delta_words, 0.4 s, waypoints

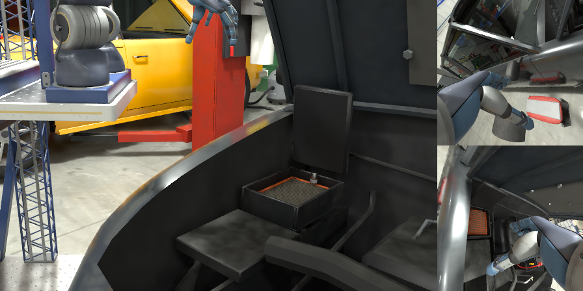R -17 65 1037, 0 100 0, 100 0 4, 81, tips 13 -10 103, 18 89 104, 3 90 105, -11 90 102. L 10 43 1604, 0 100 0, -100 0 -4, 81, tips 13 10 103, 18 -89 104, 3 -89 105, -11 -90 102. Camera 1182, 1 29 96, 100 -3 0

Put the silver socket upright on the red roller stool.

R down 75 away 1 tipaway 0 L down 74 tipaway 0
